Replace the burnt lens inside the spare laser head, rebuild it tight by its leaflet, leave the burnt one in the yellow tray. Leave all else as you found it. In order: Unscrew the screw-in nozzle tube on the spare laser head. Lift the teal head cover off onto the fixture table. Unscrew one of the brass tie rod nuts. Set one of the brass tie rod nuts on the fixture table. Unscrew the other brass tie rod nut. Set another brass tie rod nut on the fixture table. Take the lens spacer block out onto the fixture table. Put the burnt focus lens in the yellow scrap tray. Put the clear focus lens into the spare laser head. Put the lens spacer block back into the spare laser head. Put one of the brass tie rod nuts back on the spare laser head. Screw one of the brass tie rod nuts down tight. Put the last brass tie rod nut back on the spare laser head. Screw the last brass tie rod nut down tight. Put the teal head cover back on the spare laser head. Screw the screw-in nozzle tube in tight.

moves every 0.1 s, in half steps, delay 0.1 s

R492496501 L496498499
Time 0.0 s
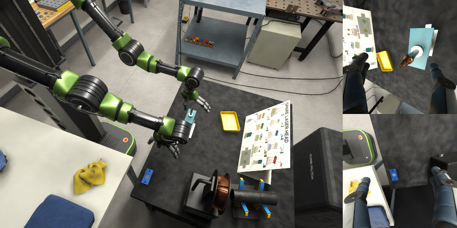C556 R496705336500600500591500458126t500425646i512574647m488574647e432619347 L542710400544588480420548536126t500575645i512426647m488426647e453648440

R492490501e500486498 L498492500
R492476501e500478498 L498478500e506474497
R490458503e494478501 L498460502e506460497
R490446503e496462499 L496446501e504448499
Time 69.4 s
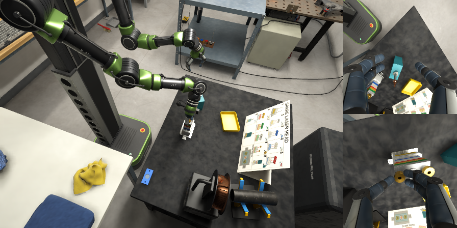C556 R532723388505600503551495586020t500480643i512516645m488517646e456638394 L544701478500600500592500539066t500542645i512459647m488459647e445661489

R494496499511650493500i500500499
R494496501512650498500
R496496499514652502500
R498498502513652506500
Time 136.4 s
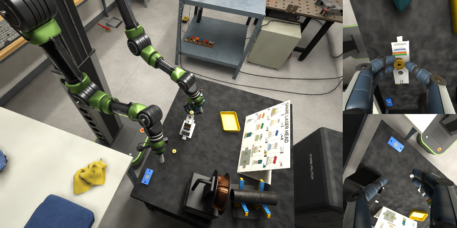C556 R490701327500600501462499592053t500464645i512534646m488535647e407661382 L538723403498600501586503449022t500520644i512482645m488481646e459654468

Lt500497501i500498501
Lt500496499i500503500m500504499
Lt500480491i500517495m500516494
Lt500475487i500521492m500520491
Lt500480490i500513494m500516493
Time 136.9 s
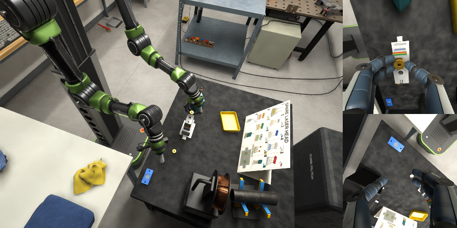C556 R490701327500600501462499592053t500464645i512534646m488535647e407661382 L538723403498600501586503449015t500517644i512485645m488485646e459654468

L497498504500488500500t500478490i500515494m500518492
L497498504500464500500t500477489i500517493m500520492
L495500505500432500500t500474487i500519492m500522490
L495500505500400500500t500472485i500520491m500523489
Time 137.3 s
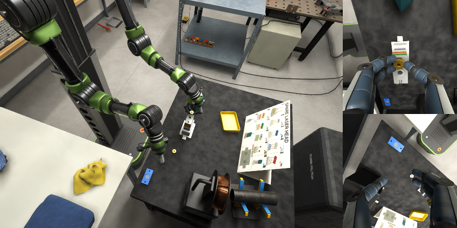C556 R490701327500600501462499592053t500464645i512534646m488535647e407661382 L538723403497600501591503459014t500516644i512485645m488486646e460654466

L495500505500376500500t500473486i500519492m500521490
L495498505500360500500t500474487i500518492m500520491
L495498505502352498500t500475487
L495498503502348498500i500518493
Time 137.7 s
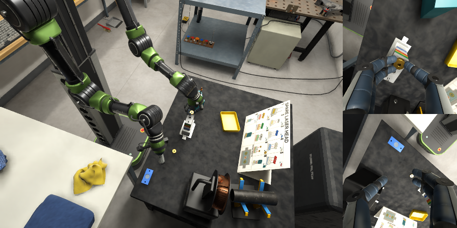C556 R490701327500600501462499592053t500464645i512534646m488535647e407661382 L538723403496600498596504528013t500516644i512485645m488487645e464649459

L495498503502348498500t500475488i500517493m500519492
L494498503500348498500
L494498503496348497500t500476488
L494498503492348497500
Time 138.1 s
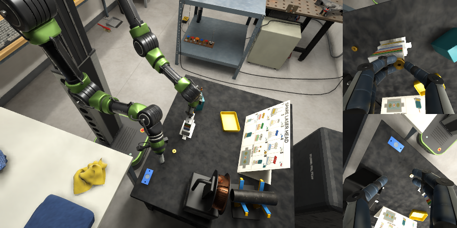C556 R490701327500600501462499592053t500464645i512534646m488535647e407661382 L538723403500600496549504587013t500516644i512485645m488487645e472641450

L494498503488348498500
L494498503486348498500
L494498501486348500500
L496498499487350506500t500477489
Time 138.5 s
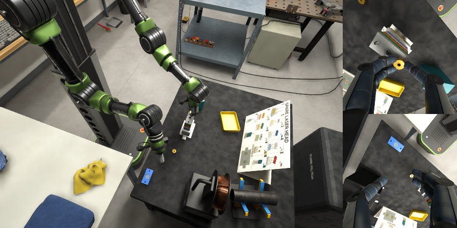C556 R490701327500600501462499592053t500464645i512534646m488535647e407661382 L537723404509599492454511588013t500516644i512485645m488486646e482633447

L498498498490350511500
L500498498494348515500
L500498498498348516500
L502498498502348516500
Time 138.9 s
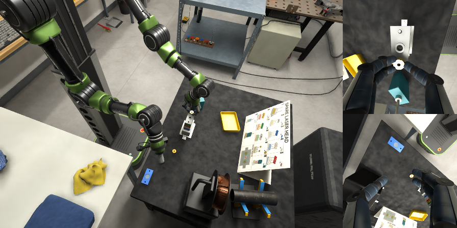C556 R490701327500600501462499592053t500464645i512534646m488535647e407661382 L537723403509599496403510521013t500516643i512485645m488486646e486632451

L502498498502348514500
L502498500499348510500t500478490
L502498500497348504500
L502498502498348502500t500478490i500516493m500518492
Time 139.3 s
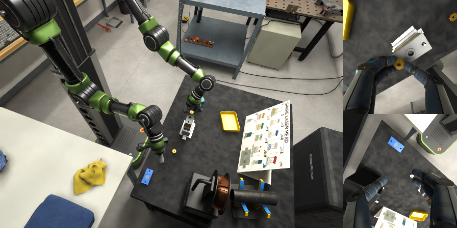C556 R490701327500600501462499592053t500464645i512534646m488535647e407661382 L537723403503600503421504438014t500516644i512485645m488486646e480642460

L502498502498346500500t500478490
L502498502496346499500t500479490m500517492
L499498504496352497500t500479491i500515494
L499498504496368497500
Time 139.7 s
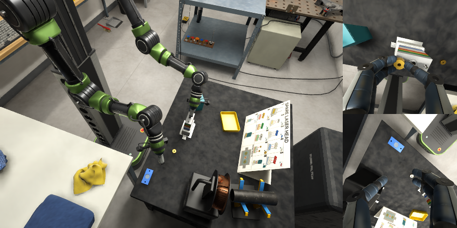C556 R490701326500600501462499592053t500464645i512534646m488535647e407661382 L537723403499600505498505400014t500517644i512485645m488487646e467651467

L499498504496390497500
L499498504498416498500
L499498504498440498500m500516493
L499498504498464498500
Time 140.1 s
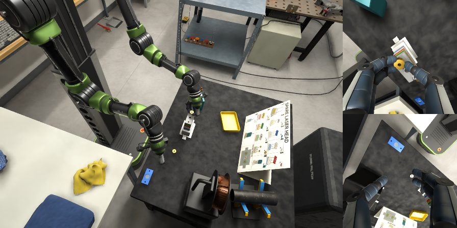C556 R490701327500600501462499592053t500464645i512534646m488535647e407661382 L538723403497600502557503418014t500517644i512486645m488487646e461654469

hold
hold
Lt500480491i500514494m500515493
hold
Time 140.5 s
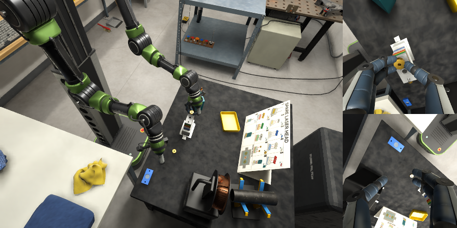C556 R490701327500600501462499592053t500464645i512534646m488535647e407661382 L538723403498600501565502424014t500517644i512486645m488487646e460654469

Lt500482492i500513495m500514494
Lt500492497i500506498m500506498
L499496504t500501500i500499500m500499500
L499494504502500500500t500502500i500498500m500499500
Lt500502500i500497500m500497500
L500492502500518500500t500503500i500496500m500497500
L498494502500540500500i500497500
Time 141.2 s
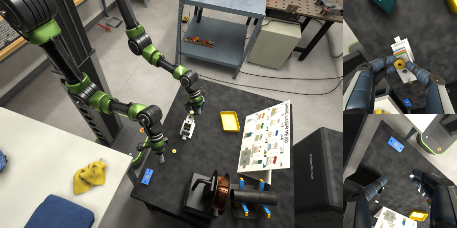C556 R490701327500600501462499592053t500464645i512534646m488535647e407661382 L538723403498600502566503425020t500520645i512483645m488484646e460654469

L498494502500574500500
L498496502500600500500i500498500m500496500
L498496502498620500500i500497501m500496500
L498498500498628500500t500501500m500496500
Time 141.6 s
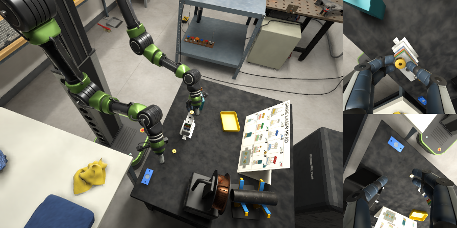C556 R490701327500600501462499592053t500464645i512534646m488535647e407661382 L537722403499600504536504407025t500523645i512480645m488481646e463653469

L498498500498632500500t500501501
L498498500498632502500
L498496502500632502500
L498496502500632502500i500499500
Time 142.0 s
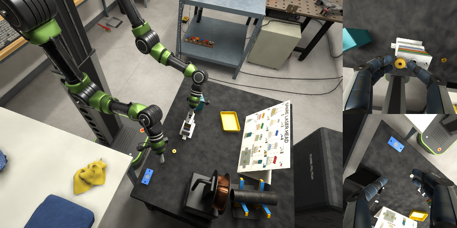C556 R490701327500600501462499592053t500464645i512534646m488535647e407661382 L537722403502600503462504408029t500524645i512478646m488478646e473648465

L498496502498630498500
L496498501497630495500
L495500503497620494500
L494500503499606492500
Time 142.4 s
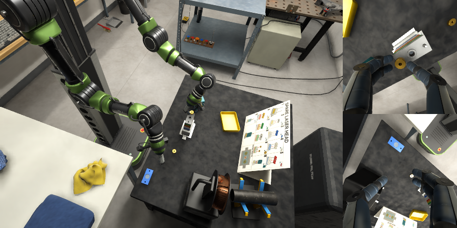C556 R490701327500600501462499592053t500464645i512534646m488535647e407661382 L538722403505600500408504460029t500524646i512477646m488477646e483638457

L494500503499584494500
L495500503499564494500
L497500504501540496500
hold
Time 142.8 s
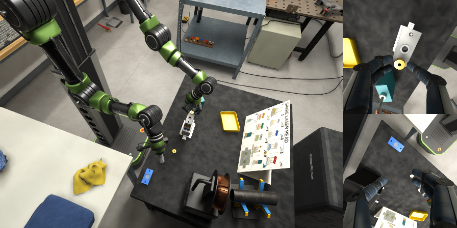C556 R490701327500600501462499592053t500464645i512534646m488535647e407661382 L537723403507600495401508513029t500524646i512477646m488477646e486632451

hold
hold
hold
hold
hold
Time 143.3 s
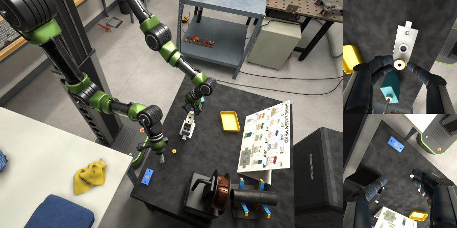C556 R490701327500600501462499592053t500464645i512534646m488535647e407661382 L537723403508600495403509522029t500524646i512477646m488477646e486632450

L495496505
hold
hold
hold
Lt500498500i500501501m500501501
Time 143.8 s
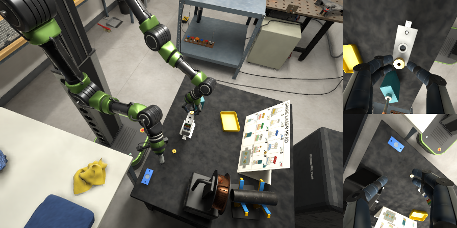C556 R490701327500600501462499592053t500464645i512534646m488535647e407661382 L537723403508600495403509522029t500524646i512477646m488477646e486633451

Lt500495500i500504501m500504501
Lt500495500i500505500
Lt500495500i500506500m500506500
Lt500493498i500506498m500506498
Lt500484493i500512495m500513495
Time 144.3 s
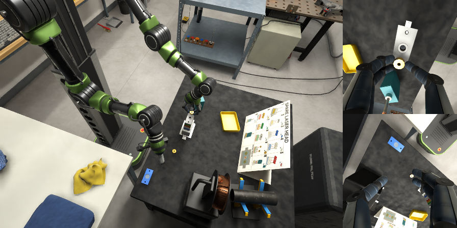C556 R490701327500600501462499592053t500464645i512534646m488535647e407661382 L537723403508600495403509522021t500519646i512481647m488481647e486632451

Lt500482491i500514494m500513494
L500498502498484502500t500484493i500513495m500511496
L500498500497460504500t500486495m500510497
L502498498499426508500t500485494
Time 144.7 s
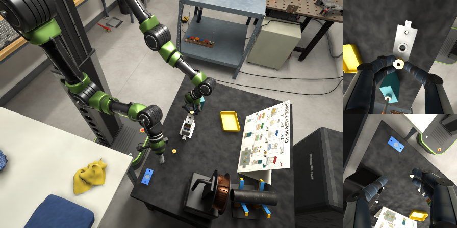C556 R490701327500600501462499592053t500464645i512534646m488535647e407661382 L537723403508600495402508518015t500516644i512483646m488485645e486633452

L502498498503398510500t500482492i500515494m500512495
L502498500503380510500t500480491i500516494m500514495
L502498500503370508500t500479490
L502498500499368504500m500512495
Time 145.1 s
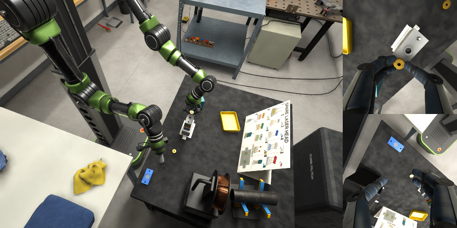C556 R490701327500600501462499592053t500464645i512534646m488535647e407661382 L537723403505600500405504470014t500517645i512484646m488486645e485635455

L502498500500366502500t500480491i500514495
L502498502498366500500t500481492m500511496
L502498502498366500500
L501498504498368498500i500513495m500510496
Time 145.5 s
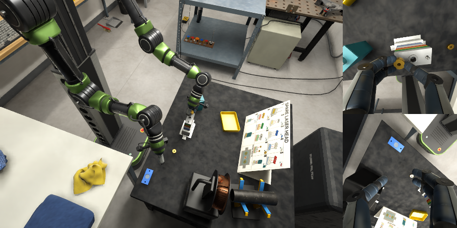C556 R490701327500600501462499592053t500464645i512534646m488535647e407661382 L537723403501600504461504408014t500517645i512485646m488486645e472648465

L501498504498368498500t500482492
L501498504496378497500
L499500504496392497500
L499500504496414497500
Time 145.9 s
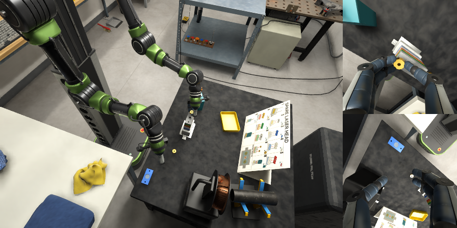C556 R490701326500600501462499592053t500464645i512534646m488535647e407661382 L537723403499600504533504406014t500517645i512484646m488486645e463653469

L499500504498436498500
L499500504500460498500t500483493i500512496m500509497
Lt500484493
L497500504500492500500t500483492i500513495m500510496
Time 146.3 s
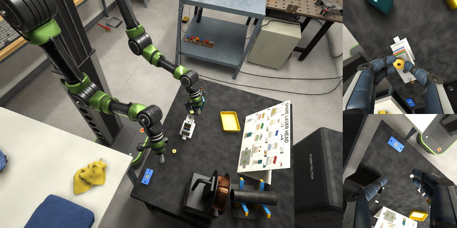C556 R490701327500600501462499592053t500464645i512534646m488535647e407661382 L538723403498600502564503423014t500516645i512484646m488486646e460654469

Lt500483493
hold
Lt500483493i500514495m500511496
R506500515500496500500 L497498506
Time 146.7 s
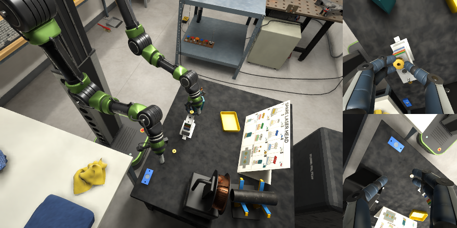C556 R490701327500600501462499592053t500464645i512534646m488535647e407661382 L538723403498600502565503424014t500516644i512484646m488486646e460654469

R533504553500482502500 L497490506
R559508595502468502500 L497476506
R578508622502460502500 L497448506
R584510633502456502500 L497426508t500487495i500512496m500508497
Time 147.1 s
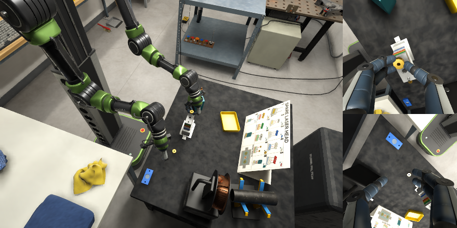C556 R494702333499600501454499589053t500464645i512534646m488535647e408661382 L538722403498600502565503424014t500516644i512484646m488486646e460655469

R586510633503456505500 L489422519t500490497i500510497m500506498
R587510631503454505500 L474434541
R585510631506454503500 L448456582502502500500t500488496i500511496m500507498
R586512633506454503500 L430478613502504500500t500487495i500512495m500508497
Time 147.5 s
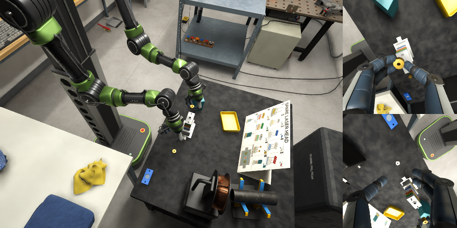C556 R511704358495600501431496572053t500464645i512534646m488535647e418659385 L535709407499600502565502424015t500516645i512483647m488485646e455657474

R589512640506452503500 L424502621500506500500
R591514644506452503500 L434524608500506500500t500488495
R588520638506454501500 L450550584i500511496m500507497
R576532618506460501500 L463574563502504500500t500489496i500510496m500507498
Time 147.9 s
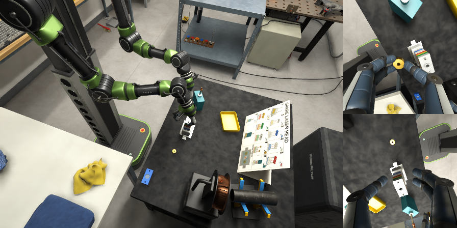C556 R526707382492600502414492550053t500464645i512534646m488535647e430655390 L524709426499600502563502422015t500516645i512483646m488485646e440662487

R554548578504472501500 L474600541502504500500t500493497i500508497m500504498
R528568542504484501500 L483618524502506500500t500492497i500509497m500505498
R510590514 L488630510500506500500
R499606504 L494634503t500488496i500512496m500508498
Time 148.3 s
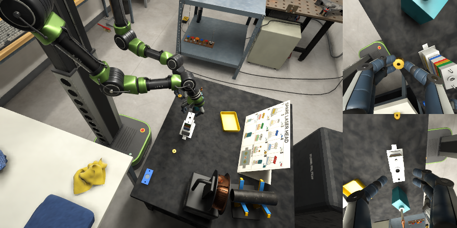C556 R535714395490600502407490536053t500464645i512534646m488535647e437652392 L520724433499600502561503421015t500516645i512483646m488485646e436662490

R496606499 L496634501500504500500t500485494i500514495m500510497
R496594499 L498628502500504500500t500484493i500515494m500511496
R496574499 L498610502t500486494
R498552500 L498586502i500514495m500510497
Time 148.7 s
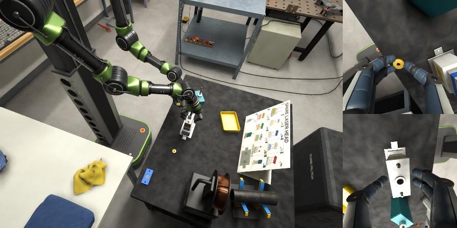C556 R535732395490599503407490535053t500464645i512534646m488535647e441649393 L519747433498600503559503419014t500516644i512483646m488485646e440662487

R498530500500498498500 L498560500t500487495
L496536499m500509496
L498518500t500488495i500513495m500509496
Lt500491497i500511496m500506497
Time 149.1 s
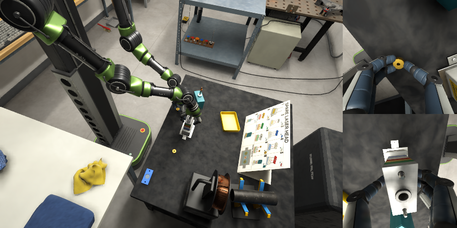C556 R535739396491600503406490534053t500464645i512534646m488535647e444648393 L519760433498600502559503419014t500516644i512483646m488485646e445661484

Li500510496m500506498
Lt500487495i500512495m500508497
Lt500483493i500515495m500511497
Lt500482492i500515494m500512496
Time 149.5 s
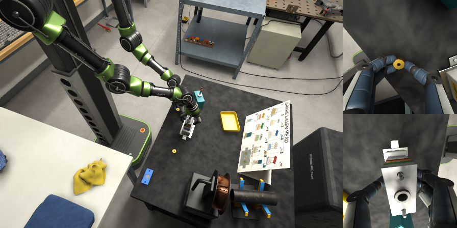C556 R535739395491600503406491534053t500464645i512534646m488535647e444648393 L519760433499600502559503419015t500516645i512484646m488485645e445661484

Li500516494
Rt500505500i500495500m500495499 Lt500483493
R498498498500502500500 Lt500484493
R499498496t500505500m500495500
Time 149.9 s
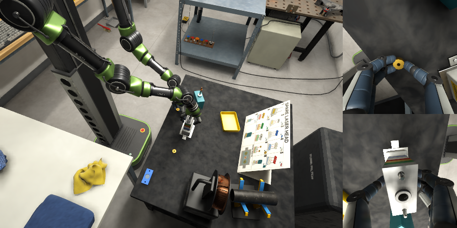C556 R535739395491600503406491534049t500467645i512532646m488532646e444648393 L519760433498600502559503419014t500516644i512484646m488486646e445661484

Rt500505500i500496500m500496500
Rt500505500i500496500m500496500
Rt500505500i500496500m500495500
Rt500505500i500496500
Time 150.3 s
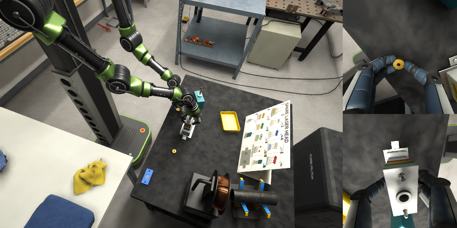C556 R535739395491600503407490535038t500473645i512528646m488528647e444648393 L520760433498600502559503419014t500516644i512484646m488486646e445661484

Rt500508498i500494499m500494499
Rt500521492i500483495m500483495
Rt500533484i500474490m500474490
R498496500t500533484i500473490m500473490 Lt500489496i500510497m500508498
R498488500t500533484i500472490m500472490 L496500501t500497499i500503499m500502499
R498476500500500502500 Lt500501500i500499500m500499500
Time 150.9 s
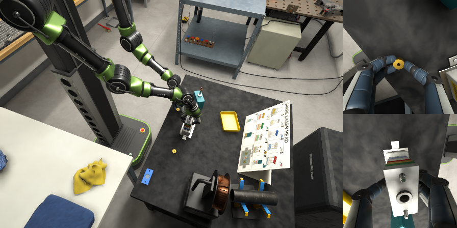C556 R535739395491600503407490535034t500476644i512526646m488526646e444648393 L520760433498600502559503419015t500516644i512483646m488485646e445661484

R498454502m500472489 L496498501t500502500i500498500m500498500
R498434502 L496490501t500503500i500497500m500497500
R498424502 L496466501500504500500t500505500i500495500m500494500
R498418500 L496440499500514500500t500515500i500485500m500484500
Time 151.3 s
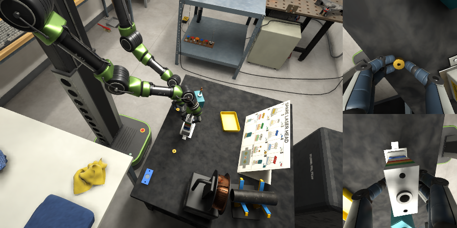C556 R535733395490599503407490535033t500476644i512526646m488526646e442649393 L519760433498600502559503419020t500519645i512481646m488483646e445661484

R498416500 L498422500498542500500t500515501m500484501
R498416500 L498418500498574498500
R498412500 L498422502495604491500i500496500
R496414499 L498426502493620481500t500502500
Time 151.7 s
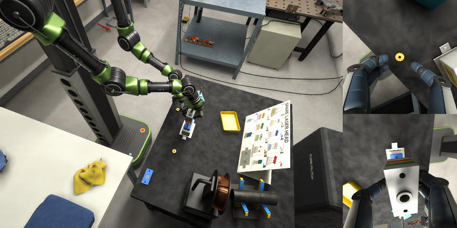C556 R535720395490599503407490535033t500476644i512526646m488526646e438651392 L519749433499600502541503409049t500534646i512467646m488468647e441661487

R485428494 L496430501488630468500
R466446485 L494430501488632456500
R437464473 L494430501493634449500
R413474461 L492430499502632446500
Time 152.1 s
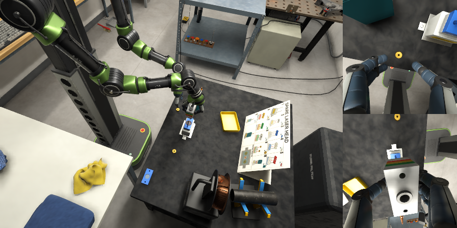C556 R533708394490599503407490535033t500476644i512526646m488526646e435652392 L519737434515599493470498405052t500535646i512466646m488466647e439662489

R390484450 L494432497514630445500
R382492447 L494434497524628447500
R390502450 L499438494533626450500
R405514458 L501440490539626451500
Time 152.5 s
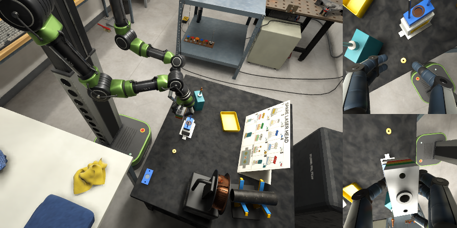C556 R515705385491600503407490535033t500476644i512526646m488526646e415660389 L519724433536590477412525461052t500535646i512466646m488466647e437662490

R422526465 L506446485545622452500
R433538470 L507450481549620454500
R445550476 L510454475551618455500
R456562482 L510458471552618459500
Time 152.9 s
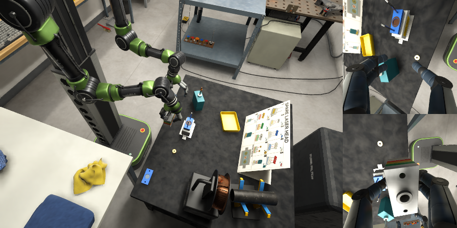C556 R502710379490599503407490535033t500476644i512526646m488526646e403662388 L520715430542586471421550535052t500536646i512466646m488466647e439662487

R469574488 L513464465554616461500
R479584493 L513470462555616465500
R488594498 L516476456557616470500
R494598499 L519482450558618474500
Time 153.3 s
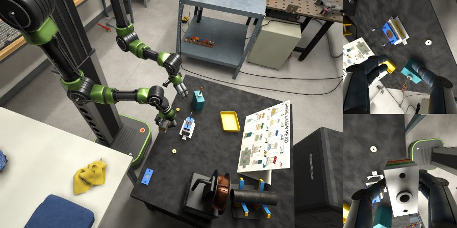C556 R497723377490599503407489535033t500476644i512526646m488526646e400662388 L523709424540586469477542588052t500536646i512466646m488466647e441661483

R498600500 L522486443560620478500
R498600502 L525490439559624482500
R498598502 L528494433558628488500
R498592502 L528498433556632492500
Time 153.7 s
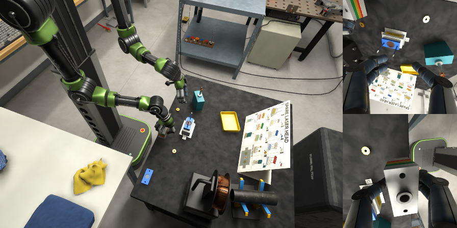C556 R496741377489599503407489535033t500476644i512526646m488526646e403662388 L527707414530592475547509588052t500536646i512466646m488466647e445660476

R498582502 L528502431551634497500
R498568502 L528506433548634503500
R498540502 L527510437544626514500
L524514447538614519500
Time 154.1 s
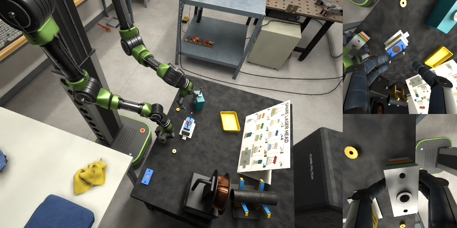C556 R496756377490599503407489535033t500476644i512526646m488526646e408661387 L532708403513598488595491529052t500536646i512466646m488466647e452657469

L520520460526590518500
L512532473514568512500
L504558486505548507500
L501582496502532502500
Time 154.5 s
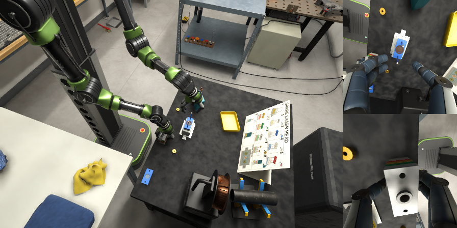C556 R496757377490599503407489535033t500476644i512526646m488526646e408661388 L535711396501600500598499480052t500536646i512466646m488466647e458654464

L498602502498518500500
L497608504
L497604504498504500500
L498590502
